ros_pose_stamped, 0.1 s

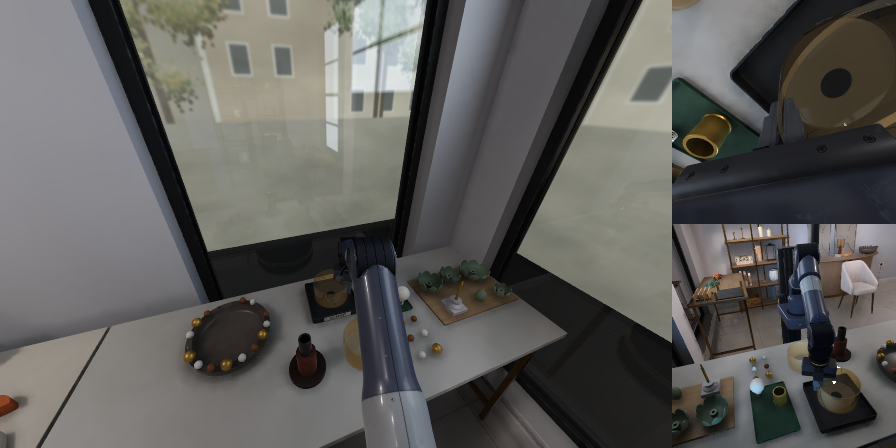R 649 -143 72, 1 -1 -100, 45 89 -1, 5. Base. Camera 28 123 775, 82 -28 -50, -33 -95 0
pose: {position: {x: 0.6493, y: -0.1425, z: 0.0722}, orientation: {x: 0.234, y: 0.972, z: -0.004, w: 0.004}}
gripper: {position: 0.0050}
base: {forward: 0.0000, left: 0.0000, turn_left: 0.000}

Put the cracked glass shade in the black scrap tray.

pose: {position: {x: 0.6482, y: -0.1420, z: 0.0524}, orientation: {x: 0.230, y: 0.973, z: 0.005, w: 0.004}}
gripper: {position: 0.0000}
base: {forward: 0.0001, left: -0.0001, turn_left: 0.000}
